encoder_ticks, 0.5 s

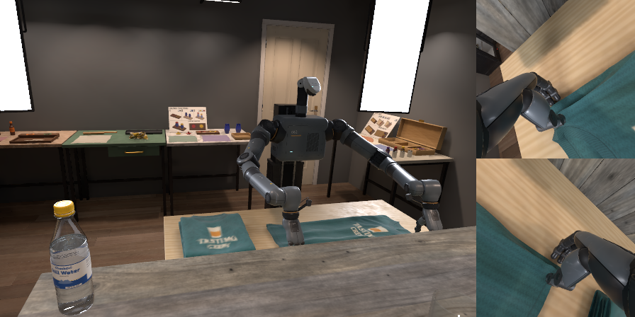R joints 51 43 -36 51 -122 72 -172, 670 -278 37, -36 0 -93, 93 -1 -36, 32, tips 16 22 124, 26 71 125, 6 71 125, -15 71 121. L joints 51 41 -41 59 56 -73 18, 690 320 38, -36 0 -93, -93 1 36, 31, tips 16 -23 124, 26 -71 125, 6 -71 125, -15 -71 121. Torso joints 648. Base. Camera 1677 -775 729, -93 24 -28, 24 97 3
2623,2540,1642,2624,656,2863,88,32,16,22,124,26,71,125,6,71,125,-15,71,121,2624,2511,1585,2714,2687,1221,2254,31,16,-23,124,26,-71,125,6,-71,125,-15,-71,121,648,0,0,2048

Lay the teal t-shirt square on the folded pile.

2610,2564,1648,2674,654,2847,109,43,16,16,123,26,75,125,6,76,125,-15,76,121,2605,2534,1598,2772,2666,1234,2279,42,16,-18,124,26,-75,125,6,-75,125,-15,-75,121,648,0,0,2048
